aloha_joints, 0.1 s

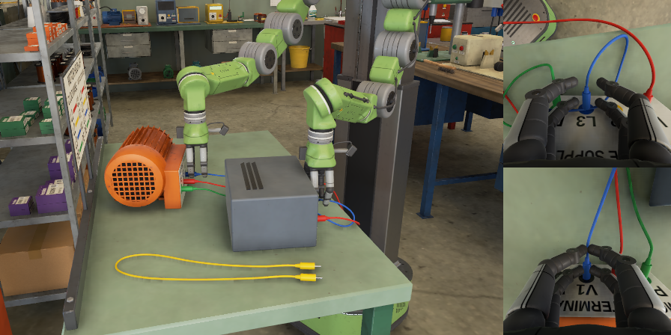R joints -13 43 9 40 144 112 105, 641 -68 53, 0 0 -100, 62 79 0, 0, tips 18 -6 147, 18 8 147, -18 10 146, -18 -12 146. L joints 10 10 22 77 128 138 -9, 525 273 52, 1 -1 -100, 60 80 0, 27, tips 18 21 147, 18 -21 146, -18 -21 147, -18 21 146. Torso joints 728. Base. Camera 1352 951 558, -62 -69 -37, -74 67 -1
[0.172, 0.167, 0.379, 1.345, 2.241, 2.403, -0.155, 0.21, 0.018, 0.021, 0.147, 0.018, -0.021, 0.146, -0.018, -0.021, 0.147, -0.018, 0.021, 0.146, -0.225, 0.742, 0.151, 0.707, 2.506, 1.950, 1.825, 0.00, 0.018, -0.006, 0.147, 0.018, 0.008, 0.147, -0.018, 0.010, 0.146, -0.018, -0.012, 0.146, 0.728, 0.000, 0.000, 0.000]

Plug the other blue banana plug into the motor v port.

[0.172, 0.168, 0.378, 1.344, 2.241, 2.402, -0.154, 0.20, 0.018, 0.021, 0.147, 0.018, -0.020, 0.146, -0.018, -0.020, 0.147, -0.018, 0.020, 0.146, -0.222, 0.748, 0.147, 0.702, 2.507, 1.941, 1.826, 0.00, 0.018, 0.024, 0.126, 0.018, -0.036, 0.114, -0.018, -0.031, 0.116, -0.018, 0.028, 0.119, 0.728, 0.000, 0.000, 0.001]
